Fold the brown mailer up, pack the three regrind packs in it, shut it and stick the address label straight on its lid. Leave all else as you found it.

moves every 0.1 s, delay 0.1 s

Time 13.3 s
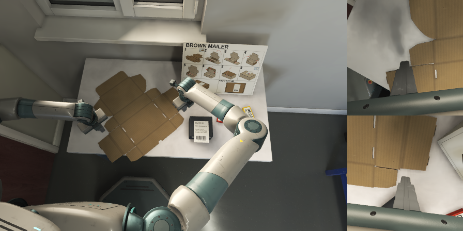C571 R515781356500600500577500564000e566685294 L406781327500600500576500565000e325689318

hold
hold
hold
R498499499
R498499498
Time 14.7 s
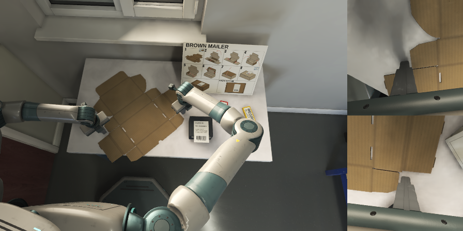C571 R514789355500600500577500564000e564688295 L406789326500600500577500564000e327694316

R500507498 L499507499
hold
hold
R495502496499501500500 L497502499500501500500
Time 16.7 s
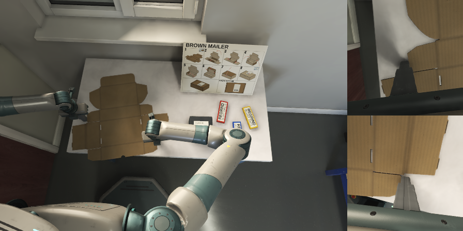C571 R478792311500600501600499509000e558705291 L376791346500600501600500509000e311681311

R475500475499510500500 L492500511500510500500
R481500482499508500500 L494500508500507500500
R487500489499505501500 L496500506500505500500
R494500494500503501500
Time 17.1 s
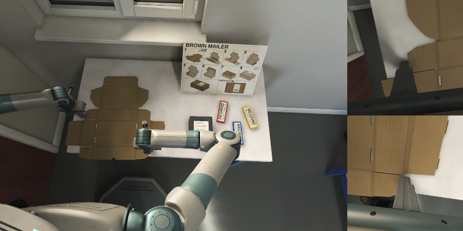C571 R470792302501600500600499496000e552712291 L372791351500600500600500496000e311680311

hold
hold
hold
R500493499 L500493499
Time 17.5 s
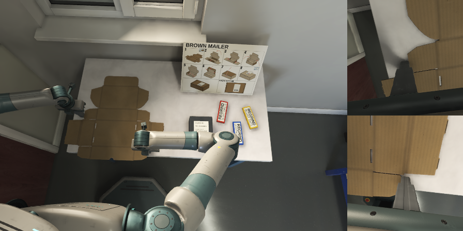C571 R468792300500600500600500493000e551713291 L372792351500600500600500494000e311680311

R500487498 L501487498
R499485498501500501500 L503485497
R496487496502499502500 L506487496499500500500
R486486491504499504500e497500503 L517486491497499500500
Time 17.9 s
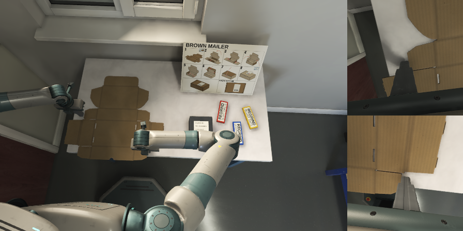C571 R468788300499600501600501493000e552712291 L372788351500600500600500494000e310679311

R475482485506499506500e492505503 L529483487495498500500
R466478480508499509500e487510502 L540479483494498500500
R464477478509499510500e485513500 L542478482494498500500
R474483484507499507500 L531484486
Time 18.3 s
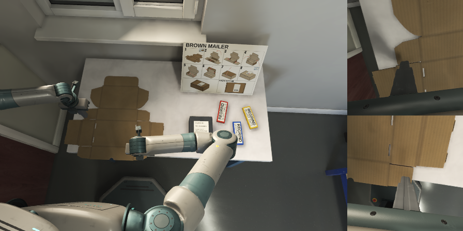C571 R459782295491599508599509495000e550713292 L382782347500600495600500495000e314677314

R486491491 L516491492
L504497497499500500500
L500499499499500500500
hold
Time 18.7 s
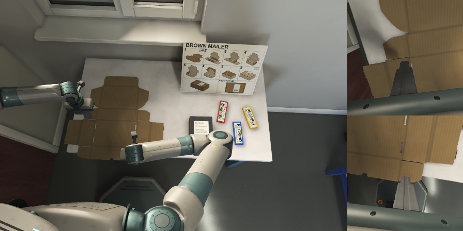C571 R454779292487598513599513496000e546716292 L388779345500600492600500496000e318676317

hold
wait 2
R501500499
R502500499 L501499499
hold
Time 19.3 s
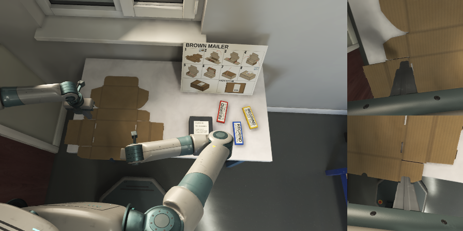C571 R454779292487598513599514496000e546716292 L388779345500600491600500496000e318676317

hold
hold
hold
R485505491507501501500 L519501489496500500540
R469511483513502503500 L538503480491500501540e535508517
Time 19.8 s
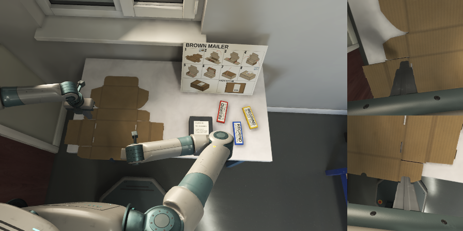C571 R454779292487598513599514496000e547716292 L388779345500600491600500496000e318676317

R455514476518502504500 L554504472487500501540e549512522
R454514477519503504500 L555504472486500501540
R457513480517503504500 L550505474488500500540
R463514485514503503500e458532485 L542506478490500500540
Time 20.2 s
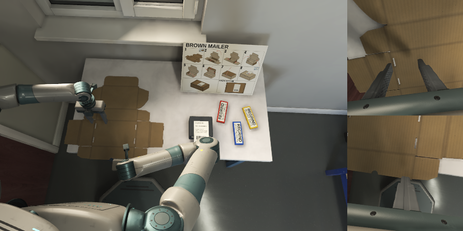C571 R442783286484594530598518497000e533730288 L403781337499598479600500496079e332679323

R468518493509501502500e467520491 L533511484494500500539
R473523501505500501500e476512496 L524517490
R482526505e488507496 L514521495499500500500
R490526504501500500500e496504496 L506521498
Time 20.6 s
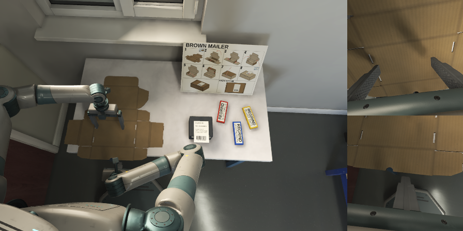C571 R430790283483589542598520497000e520739283 L416785331499595470600500496128e344685326

R497519502 L502518498
R499510502 L500514499
R500503503 L499510499
R500501505
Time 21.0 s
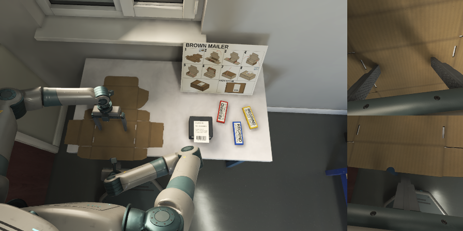C571 R427797284483589543598520497000e519741282 L418790331499595469600500496128e346689326

R501499507
R500497507
R500494506
R500490504499500500500
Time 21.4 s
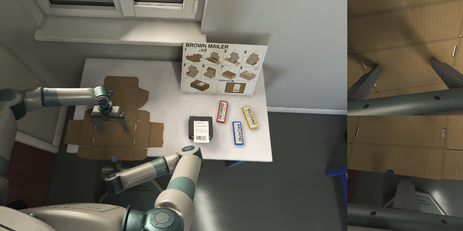C571 R427797286483589543598520497000e519740283 L418790331499595469600500496128e347689326

R500481504498500500500e501492511
R501471507497499501500e500488515
R501466513e501484520
R501466520498499500500
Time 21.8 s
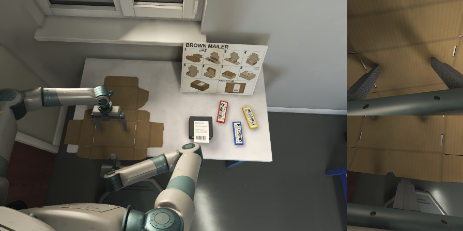C571 R427793287483589541598520497000e519738286 L418790331499595469600500496128e347689326

R502470526498500500500
R502474531
R503481535
R504487538e510479517
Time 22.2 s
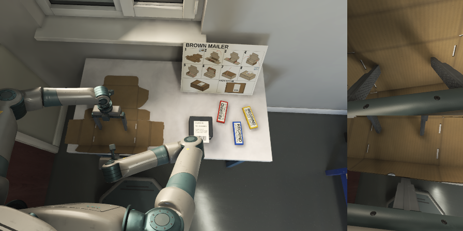C571 R428781295482591538598521497000e520732292 L418790332499595470600500496128e347689326

R503495539e511480515
R502502539
R502511537
R502519534
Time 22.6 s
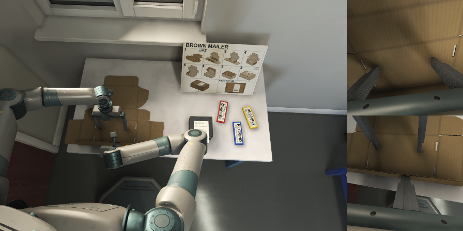C571 R429778305482591538598521497000e523726297 L418790332499595470600500496128e347689326

R502527528
R502531522e504502497
R501525515
R501520512
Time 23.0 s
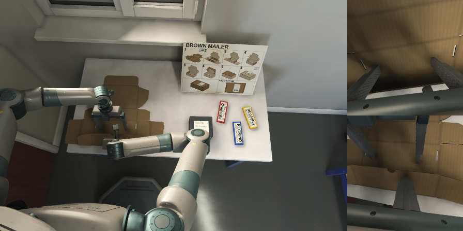C571 R429784316481591538598521497000e526725297 L418790332499596471600500496128e347689326

R501505506
R501491500
R501479491
R501469485e496493508
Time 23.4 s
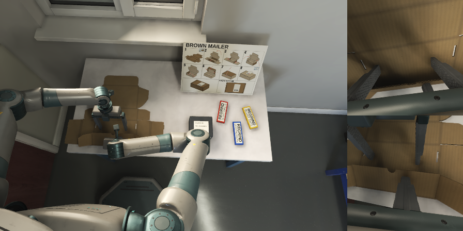C571 R429785316482591538598521497000e525724298 L418790332499596470600500496128e347689326

R503462483500500497500
R506459487500500495500
R505469494500500495500
R503484497
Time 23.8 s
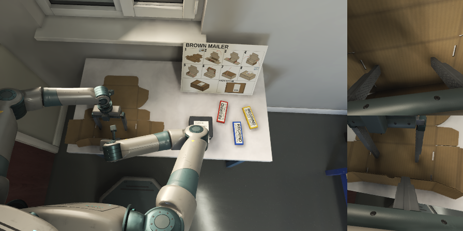C571 R430773312484591538598518497000e523722301 L418790332499595470600500496128e347689326

hold
hold
hold
hold
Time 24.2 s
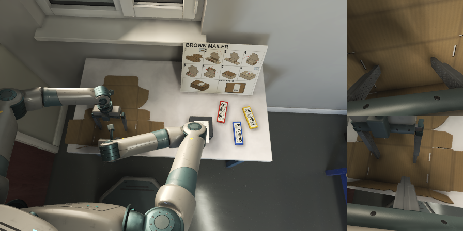C571 R431769311486592538599516497000e521720303 L418790332499595470600500496128e347689326

hold
R499500500
hold
hold
hold
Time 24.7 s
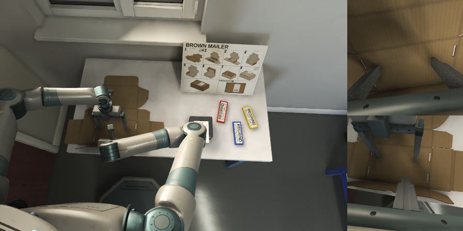C571 R430769311486592538599516497000e521720303 L418790332499595470600500496128e347689326

R500499500500500500540 L498492497499501500476
R500499500500500500540 L497476499500502500500
R500499500500500500540 L494469506501507498500e492480504
R502499500500500499540 L492473514502511497500e494480504
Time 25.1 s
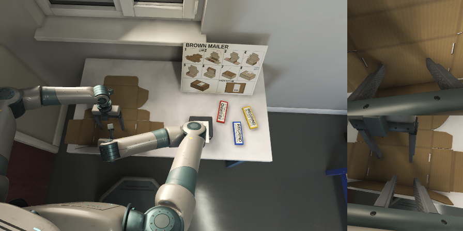C571 R430769311486592538599516497052e521720303 L417786332499595470600500495104e346688326

R515498507499500493540 L489485520502516496500
R527498515497499488519 L488494525503519496500
R529500518497500487500e508480512 L487498528503521496500
R522506515497500491500 L487499529503522496500
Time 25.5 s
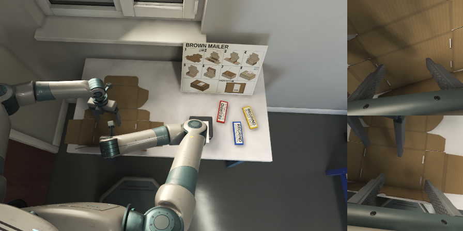C571 R436768315494593536600507497099e522718305 L414781339498596473597495475104e343682327

R513515509499500494500 L487499529504522496500
R508525507 L487499528504522496500
R504538506 L486499527504522496500
R502546507e504515488 L486498528504521495500
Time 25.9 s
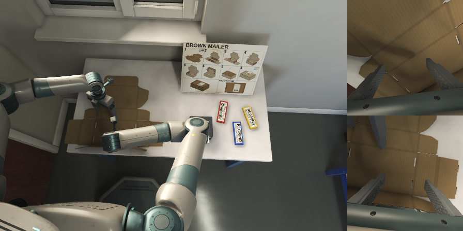C571 R441774319501594534600500497099e523715306 L409781349496597478586492450104e343681327

R500543505500500500500e502514489 L486499528504521495500
R500533503e501510492 L487499528504521495500
R500523500e501508493 L487499528504522496500
R500518499e501506495 L487499528504522496500
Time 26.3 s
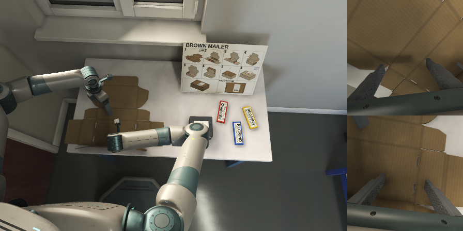C571 R441789321501594534600500497099e524720302 L404781359497598483570490430104e342680327

R500511499 L487499528504522496500
L486500528504521495500
L486500529504521495500
L486500529504521495500e501500501
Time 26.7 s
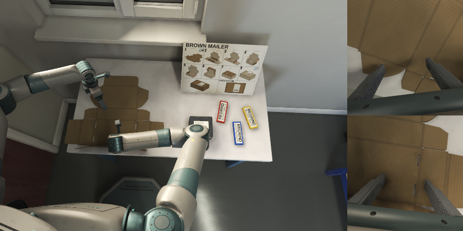C571 R441790321501594535600500497099e524721301 L400780369499599488549490413104e341680327

L487501529504521496500
L487505529503519497500
L490514526503514497500
L492521522502508498500
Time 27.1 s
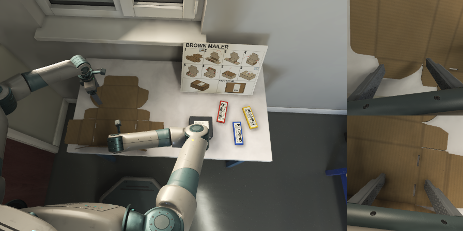C571 R441790321501594535600500497099e524721301 L395782380501600491526491404104e342680327

L495518514
hold
hold
L499500500
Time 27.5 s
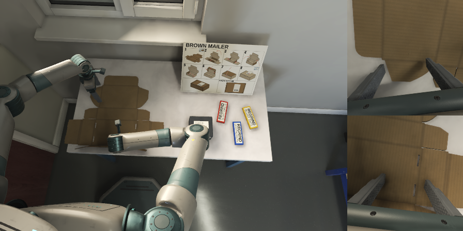C571 R441790321501594535600500497099e524721301 L393787384502600492521492403104e346685327

hold
L499501500
L499508501
L499515503
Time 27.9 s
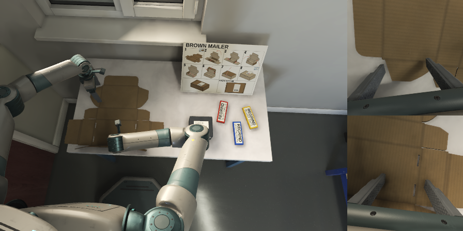C571 R441790321501594535600500497099e524721301 L393787384502600493521493403104e346685327

L500515501
L501508498
L503504493
L504503488499501499500
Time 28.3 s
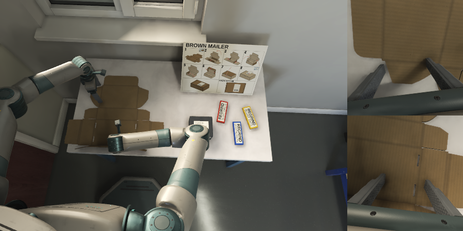C571 R441790321501594535600500497099e524721301 L393791385502600494522494403104e347687326

L504501487500500492500
L504499489500500484500e468504488
L503497492501499478500
L503496492501499477500
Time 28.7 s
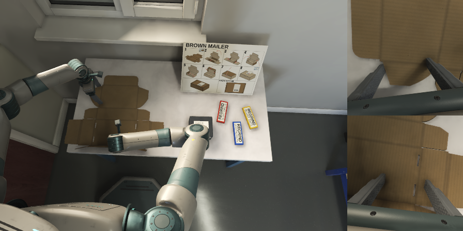C571 R441790321501594535600500497099e524721301 L393790384512599497521495402105e340687324

L504495493501498477500
R501510499 L506493493500496478500
L509488494497490482500
L512482494494486488500
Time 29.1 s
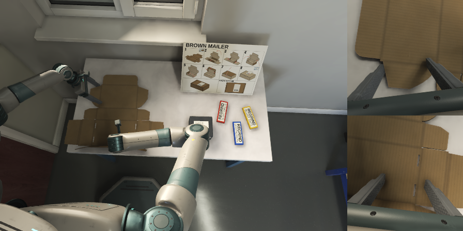C571 R441790320501594534600500498099e525721301 L393789383538593501524492403105e327692317

L511471491490488491500
L509462486488494493500e492487500
L505456476490502493500e486483499
L503455466493508495500
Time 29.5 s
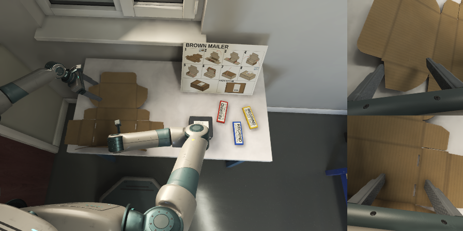C571 R441790320501594535600500498099e525721301 L395778382547588499535481409106e321690315

L499458454498513496500
L495461447502516497500
L494464445506517497500
L493466449509517497500e461483472
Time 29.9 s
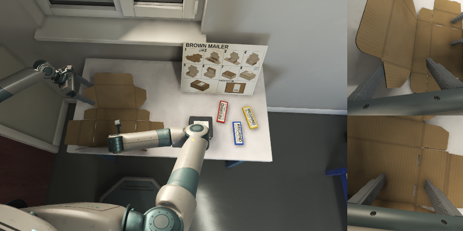C571 R441790320501594535600500498099e525721301 L393763369549587494522481404104e310683310

L495472451511516496500e463486470
L498479453512514495500e467490470
L503489461510512495500
L509499470508510494500
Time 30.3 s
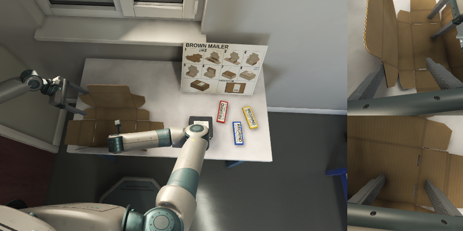C571 R441790320501594535600500498099e525721301 L391754352552585498504495400104e296677299

L518513479504507494500
L524522485501504494500
L521520490
hold
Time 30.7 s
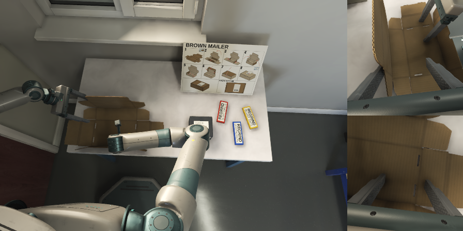C571 R441790320501594535600500498099e525721301 L397758345558582499497501400104e293681295

hold
hold
hold
L502500512500500500460
L502500524500500500460
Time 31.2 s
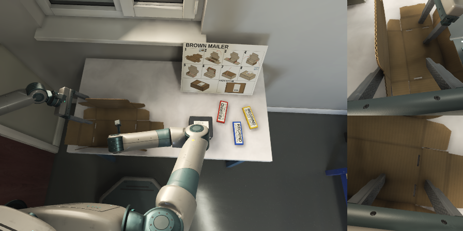C571 R441790320501594535600500498099e525721301 L399760345559581498497500400104e295683296

L502499534500500500460
L502499535499500500460
L502499525500500500460
L502499513500500500468
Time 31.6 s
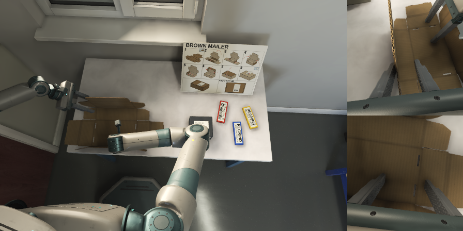C571 R441790320501594535600500498099e525721301 L399760354559581498497500400033e299684300

Le503497504
hold
hold
hold
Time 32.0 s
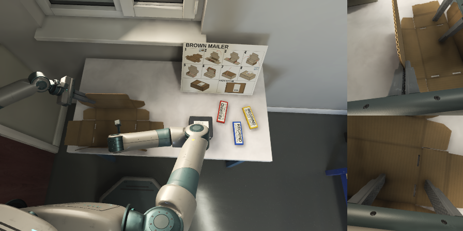C571 R441790320501594534600500498099e525721301 L399759359559581502498504400003e300683301

L501484485493502500500
L501468477491502500500
L501466465490502500500
L501477456491502500500
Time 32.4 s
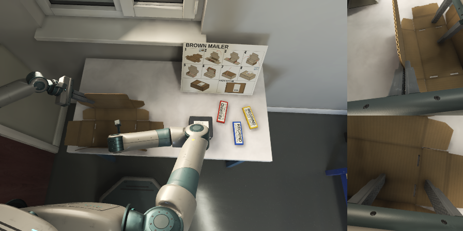C571 R441790320500594534600500499099e525721301 L399757358559581502499504400003e298681300

L501493450
L500507447494503500500e487500485
L500519449494503500500e489503486
L500530454494503500500e493510488
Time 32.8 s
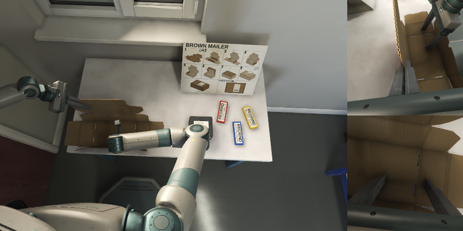C571 R441790320500594535600500499099e525721301 L399746345559581502499503400003e292677294

L499538464
L499537480
L500524492
L500519496
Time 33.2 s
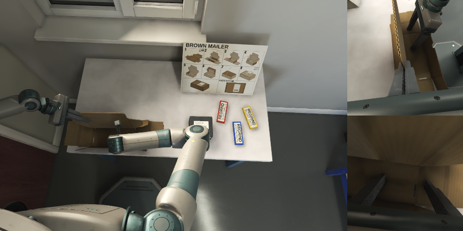C571 R441790320500594535600500499099e525721301 L398753331559581496497497400003e289679291

L500508508500501500500
L500498519499501500500
L501492531498501501500
L501490539499500501500
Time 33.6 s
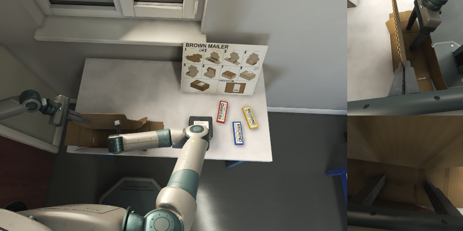C571 R441790320500594535600500499099e525721301 L398754331559580493497494400003e290679291

L501492541500499501500
L501497540501499501500
L500503531503498501500
hold
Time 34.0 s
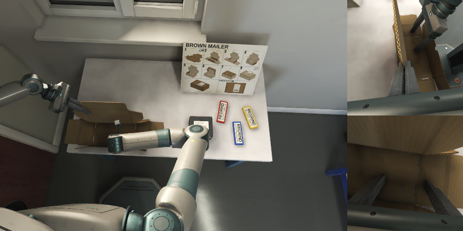C571 R441790321501594535600500497099e524721301 L399748342559580485495485401003e296678299

hold
hold
hold
hold
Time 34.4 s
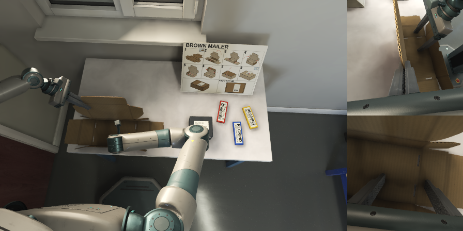C571 R441790321501594535600500497099e524721301 L399747346559580486496485401003e298678301

R503494501499500500460 L499511503
R504480502499500501460 L499508503
R510474505500501504460
R516476505501502508460
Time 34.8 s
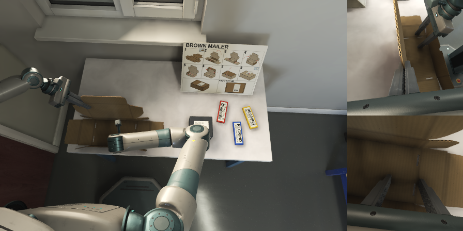C571 R441788321501594535600500497059e525721301 L399747347559580486496486401003e297678300

R529485507503503513460e554486482
R539490509504504517481 Le500499500
R546493514505505520500
R546496518504506522500
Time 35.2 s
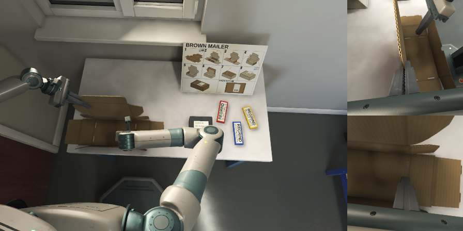C571 R449781324490592537599514494000e541716297 L399746348559580489497488401003e297677300

R544499522505506522500
R541500526505507522500
R536502531505507521500
R529502536504508521500e531486469
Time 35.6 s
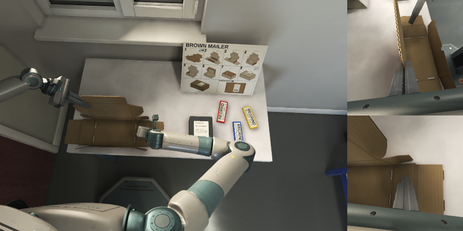C571 R465781331469585543591539488000e566710278 L399746347559580489497489401003e297676300

R519504544502508521500
R509505551501507520500
R500506548500506518500
R492504538501504514500
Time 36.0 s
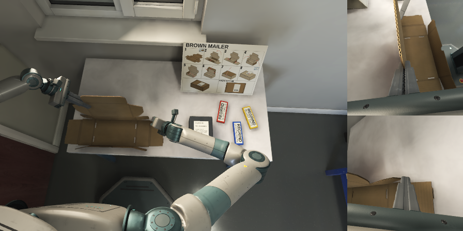C571 R473782343456575549579558482000e574706271 L399746347559580489497489401003e297677300

R483504524500503511500
R474503514500502509500
R472503505500501507500
R476503498501500505500
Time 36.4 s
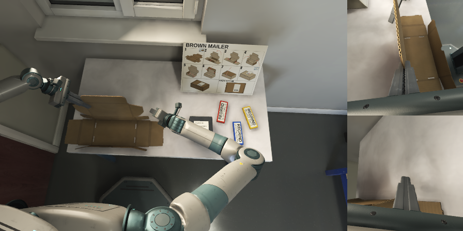C571 R469784356445566551566572478000e569710274 L399746348559580489497488401003e297676300

R484501491501499503500
R490501483501498500500
R497499472500495496500e506496495
R500500462499493491500e510489498
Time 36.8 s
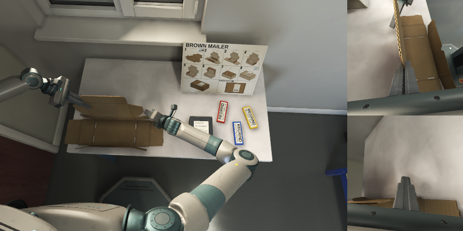C571 R462784354442563551563575479000e567714273 L399746348559580489497488401003e297676300

R499499460497490487500e508481509
R496499464494488485500e502478520
R490498470492486484500e493477532
R484498472491486484500e485480538
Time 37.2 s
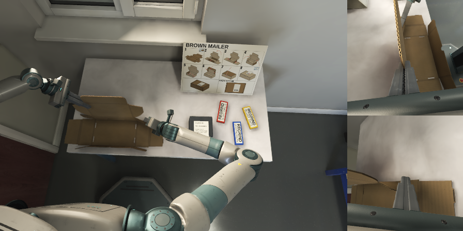C571 R462784341446572544574565485000e569710274 L399746347558580489496489401003e297676300

R475498474491486483500e473486544
R466498477492487482500e461492549
R457498487493489482500e446496555
R452498499493491483500e435497557
